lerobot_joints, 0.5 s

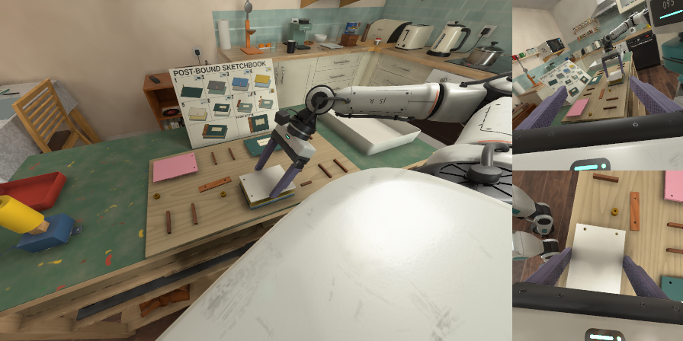R joints 70 98 -77 124 -70 62 -48, 350 -319 63, 18 45 -87, 92 -38 0, 105. L joints 31 45 -4 91 132 -90 103, 439 196 251, -4 -100 -7, -96 6 -27, 128. Torso joints 350. Base. Head -45 46. Camera 127 -57 460, 49 -49 -72, -70 -71 0
{"right_j1.pos": 69.9, "right_j2.pos": 98.5, "right_j3.pos": -77.0, "right_j4.pos": 124.4, "right_j5.pos": -69.9, "right_j6.pos": 61.7, "right_j7.pos": -47.8, "right_grip.pos": 82, "left_j1.pos": 31.1, "left_j2.pos": 44.6, "left_j3.pos": -3.9, "left_j4.pos": 91.3, "left_j5.pos": 132.4, "left_j6.pos": -90.5, "left_j7.pos": 103.4, "left_grip.pos": 100, "t1.pos": 350.3, "forward.pos": 0.0, "left.pos": 0.0, "turn_left.pos": 0.0, "pan.pos": -44.6, "tilt.pos": 46.1}

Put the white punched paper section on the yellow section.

{"right_j1.pos": 68.9, "right_j2.pos": 98.2, "right_j3.pos": -77.9, "right_j4.pos": 124.3, "right_j5.pos": -70.7, "right_j6.pos": 60.1, "right_j7.pos": -48.3, "right_grip.pos": 74, "left_j1.pos": 31.1, "left_j2.pos": 44.6, "left_j3.pos": -3.9, "left_j4.pos": 91.3, "left_j5.pos": 132.4, "left_j6.pos": -90.5, "left_j7.pos": 103.4, "left_grip.pos": 100, "t1.pos": 350.3, "forward.pos": 0.0, "left.pos": 0.0, "turn_left.pos": 0.0, "pan.pos": -44.5, "tilt.pos": 46.1}
